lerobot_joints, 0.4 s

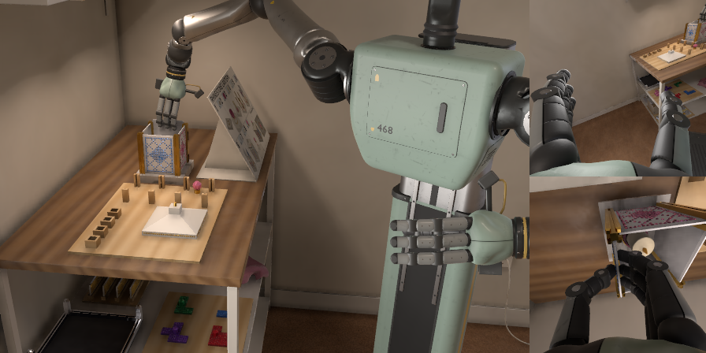R joints 48 128 -97 70 -42 40 20, 16 -850 972, 17 -10 -98, 85 52 10, 0, tips 0 -10 145, 23 7 147, 0 8 146, -23 8 146. L joints -4 56 15 134 -49 21 136, 441 143 1118, 34 -92 -17, -90 -27 -35, 126, tips 0 76 145, 23 -74 147, 0 -74 147, -23 -74 147. Torso joints 727. Base. Camera 1161 422 1536, -73 -56 -40, -62 79 2
{"right_j1.pos": 47.5, "right_j2.pos": 128.0, "right_j3.pos": -97.1, "right_j4.pos": 70.1, "right_j5.pos": -42.3, "right_j6.pos": 39.7, "right_j7.pos": 19.9, "right_grip.pos": 0, "right_thumb_x.pos": 0.0, "right_thumb_y.pos": -9.8, "right_thumb_z.pos": 144.6, "right_index_x.pos": 23.0, "right_index_y.pos": 6.6, "right_index_z.pos": 147.0, "right_middle_x.pos": 0.0, "right_middle_y.pos": 7.6, "right_middle_z.pos": 146.0, "right_ring_x.pos": -23.0, "right_ring_y.pos": 8.3, "right_ring_z.pos": 146.1, "left_j1.pos": -3.8, "left_j2.pos": 56.2, "left_j3.pos": 14.6, "left_j4.pos": 134.3, "left_j5.pos": -49.3, "left_j6.pos": 21.5, "left_j7.pos": 136.2, "left_grip.pos": 100, "left_thumb_x.pos": 0.0, "left_thumb_y.pos": 75.8, "left_thumb_z.pos": 144.9, "left_index_x.pos": 23.0, "left_index_y.pos": -74.1, "left_index_z.pos": 146.5, "left_middle_x.pos": 0.0, "left_middle_y.pos": -74.1, "left_middle_z.pos": 146.5, "left_ring_x.pos": -23.0, "left_ring_y.pos": -74.1, "left_ring_z.pos": 146.5, "t1.pos": 726.6, "forward.pos": 0.0, "left.pos": 0.0, "turn_left.pos": 0.0}

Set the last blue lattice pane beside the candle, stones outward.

{"right_j1.pos": 48.9, "right_j2.pos": 127.1, "right_j3.pos": -98.6, "right_j4.pos": 69.9, "right_j5.pos": -41.5, "right_j6.pos": 38.7, "right_j7.pos": 20.1, "right_grip.pos": 1, "right_thumb_x.pos": 0.0, "right_thumb_y.pos": -10.8, "right_thumb_z.pos": 144.6, "right_index_x.pos": 23.0, "right_index_y.pos": 7.6, "right_index_z.pos": 147.0, "right_middle_x.pos": 0.0, "right_middle_y.pos": 8.8, "right_middle_z.pos": 146.1, "right_ring_x.pos": -23.0, "right_ring_y.pos": 9.3, "right_ring_z.pos": 146.1, "left_j1.pos": -3.8, "left_j2.pos": 56.2, "left_j3.pos": 14.6, "left_j4.pos": 134.3, "left_j5.pos": -49.3, "left_j6.pos": 21.4, "left_j7.pos": 136.2, "left_grip.pos": 100, "left_thumb_x.pos": 0.0, "left_thumb_y.pos": 75.8, "left_thumb_z.pos": 144.9, "left_index_x.pos": 23.0, "left_index_y.pos": -74.1, "left_index_z.pos": 146.5, "left_middle_x.pos": 0.0, "left_middle_y.pos": -74.1, "left_middle_z.pos": 146.5, "left_ring_x.pos": -23.0, "left_ring_y.pos": -74.1, "left_ring_z.pos": 146.5, "t1.pos": 726.6, "forward.pos": 0.1, "left.pos": 0.0, "turn_left.pos": 0.0}
